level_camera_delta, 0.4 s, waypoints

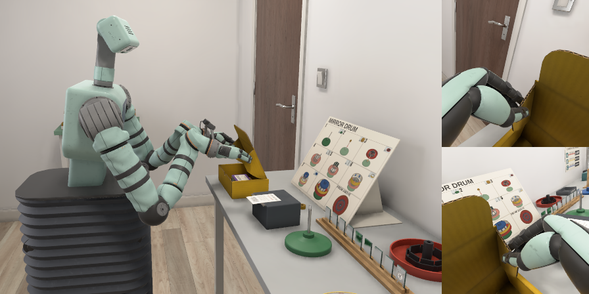R 92 372 1318, 68 49 54, 65 -6 -76, 1, tips 14 33 105, 17 48 107, 4 45 105. L 51 372 1508, 85 48 -22, -29 6 -96, 1, tips 14 -32 104, 18 -46 106, 4 -44 105. Base. Camera 515, 0 24 97, 100 0 0

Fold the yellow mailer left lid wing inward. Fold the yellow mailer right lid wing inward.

R477546499502497492499t498512495i499485495m500498498 L478547493502502493499t499490496i499512496m500504498
